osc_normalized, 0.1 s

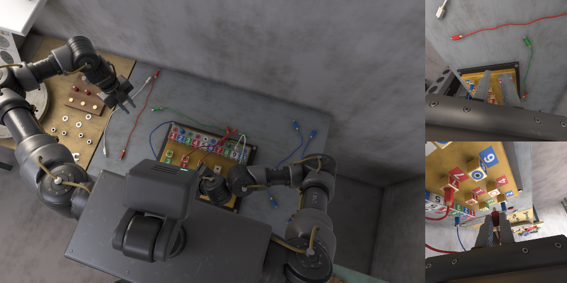R 246 108 140, 17 69 -71, -97 25 1, 13. L 413 380 197, -13 -28 -95, 91 -42 0, 22. Base. Camera 83 -101 1238, 27 13 -95, 32 -95 -4

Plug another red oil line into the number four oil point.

[0.005, 0.035, -0.054, 0.012, -0.007, -0.005, 1.00, 0.000, 0.000, 0.000, 0.000, 0.000, 0.000, 0.61, 0.000, 0.000, 0.000]
